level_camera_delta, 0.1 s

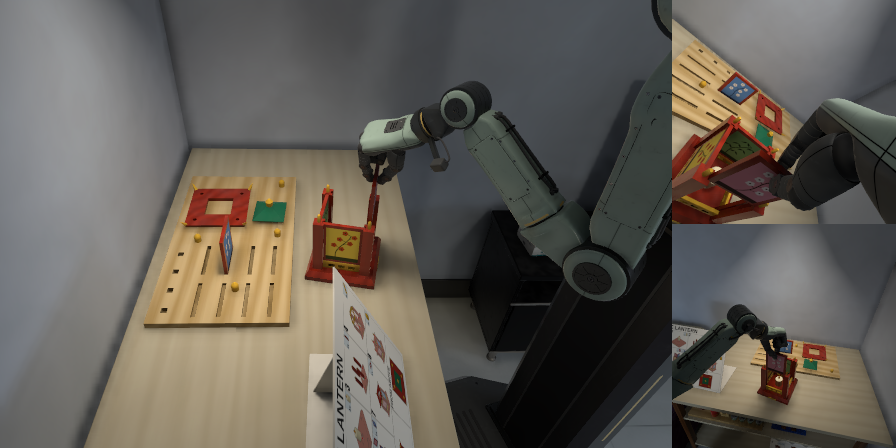R 104 576 818, -3 96 28, -95 -12 29, 0, tips 19 43 149, 22 65 151, 8 53 78, -13 51 69. Base. Camera 846, 2 66 75, 100 -3 0

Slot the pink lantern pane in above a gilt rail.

R500501500500500500500t500507498i501493498m500500500r500500500 B500500500
